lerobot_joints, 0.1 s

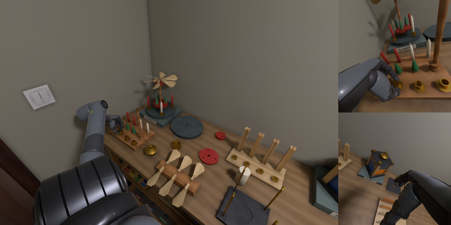R joints 64 93 -49 109 -98 67 -142, 550 -255 1149, 0 0 -100, 100 0 0, 96, tips 17 -13 122, 29 106 123, 6 107 125, -18 107 121. L joints -6 35 66 77 46 -78 -20, 250 762 873, 14 -22 -97, -77 -64 3, 5, tips 16 -31 123, 25 -61 124, 6 -44 71, -13 -40 63. Torso joints 701. Base. Head 54 36. Camera 102 71 1471, 48 65 -59, 81 -59 0
{"right_j1.pos": 64.3, "right_j2.pos": 92.9, "right_j3.pos": -49.1, "right_j4.pos": 109.4, "right_j5.pos": -97.6, "right_j6.pos": 67.3, "right_j7.pos": -142.4, "right_grip.pos": 100, "right_thumb_x.pos": 16.8, "right_thumb_y.pos": -12.7, "right_thumb_z.pos": 121.9, "right_index_x.pos": 29.1, "right_index_y.pos": 106.0, "right_index_z.pos": 123.5, "right_middle_x.pos": 5.6, "right_middle_y.pos": 107.0, "right_middle_z.pos": 124.6, "right_ring_x.pos": -18.0, "right_ring_y.pos": 106.8, "right_ring_z.pos": 121.1, "left_j1.pos": -6.4, "left_j2.pos": 34.6, "left_j3.pos": 66.0, "left_j4.pos": 76.5, "left_j5.pos": 46.3, "left_j6.pos": -78.4, "left_j7.pos": -19.7, "left_grip.pos": 5, "left_thumb_x.pos": 16.0, "left_thumb_y.pos": -31.1, "left_thumb_z.pos": 123.0, "left_index_x.pos": 24.8, "left_index_y.pos": -61.0, "left_index_z.pos": 124.4, "left_middle_x.pos": 5.6, "left_middle_y.pos": -43.7, "left_middle_z.pos": 70.8, "left_ring_x.pos": -13.2, "left_ring_y.pos": -40.4, "left_ring_z.pos": 62.8, "t1.pos": 700.7, "forward.pos": 0.0, "left.pos": 0.0, "turn_left.pos": 0.0, "pan.pos": 53.9, "tilt.pos": 36.0}

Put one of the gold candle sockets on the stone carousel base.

{"right_j1.pos": 64.3, "right_j2.pos": 92.9, "right_j3.pos": -49.2, "right_j4.pos": 109.4, "right_j5.pos": -97.6, "right_j6.pos": 67.2, "right_j7.pos": -142.4, "right_grip.pos": 100, "right_thumb_x.pos": 16.8, "right_thumb_y.pos": -12.7, "right_thumb_z.pos": 121.9, "right_index_x.pos": 29.1, "right_index_y.pos": 105.9, "right_index_z.pos": 123.5, "right_middle_x.pos": 5.6, "right_middle_y.pos": 107.0, "right_middle_z.pos": 124.6, "right_ring_x.pos": -18.0, "right_ring_y.pos": 106.8, "right_ring_z.pos": 121.1, "left_j1.pos": -6.3, "left_j2.pos": 35.9, "left_j3.pos": 66.1, "left_j4.pos": 79.6, "left_j5.pos": 46.2, "left_j6.pos": -81.6, "left_j7.pos": -16.8, "left_grip.pos": 0, "left_thumb_x.pos": 18.0, "left_thumb_y.pos": -36.1, "left_thumb_z.pos": 122.1, "left_index_x.pos": 23.9, "left_index_y.pos": -55.8, "left_index_z.pos": 122.8, "left_middle_x.pos": 5.6, "left_middle_y.pos": -43.7, "left_middle_z.pos": 67.8, "left_ring_x.pos": -13.2, "left_ring_y.pos": -40.4, "left_ring_z.pos": 59.8, "t1.pos": 700.8, "forward.pos": 0.0, "left.pos": 0.0, "turn_left.pos": 0.0, "pan.pos": 53.8, "tilt.pos": 36.0}
